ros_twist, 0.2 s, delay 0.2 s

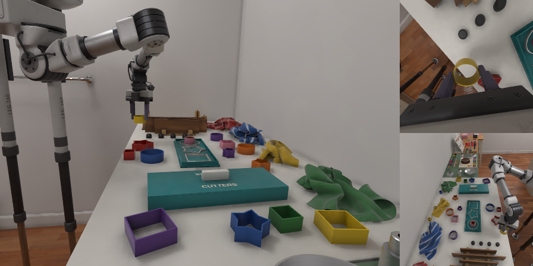R 389 330 115, 0 0 -100, 100 0 0, 54. Base. Camera 885 -621 272, -21 95 -21, 97 23 4

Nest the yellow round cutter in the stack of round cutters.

twist: {linear: {x: 0.136, y: 0.114, z: 0.030}, angular: {x: 0.00, y: 0.00, z: 0.00}}
gripper: {position: 0.051}
cmd_vel: {linear: {x: 0.000, y: 0.000}, angular: {z: 0.00}}
